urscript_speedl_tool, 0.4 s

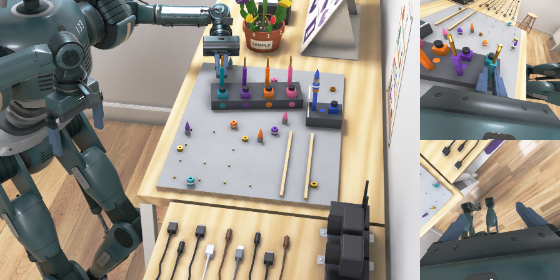R -288 878 1211, 0 100 0, -60 0 -80, 110. L 27 1083 1809, 1 48 -87, -100 -1 -2, 11. Base. Camera 1967, 0 59 81, 100 1 0

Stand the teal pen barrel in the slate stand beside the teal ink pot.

speedl(in_tool([0.000, 0.000, 0.000, 0.00, 0.00, 0.00]), a=5) # right
rq_move(0) # right
speedl(in_tool([-0.001, 0.000, 0.001, 0.00, -0.01, 0.00]), a=5) # left
rq_move(202) # left
set_base([0.000, 0.000, 0.000])
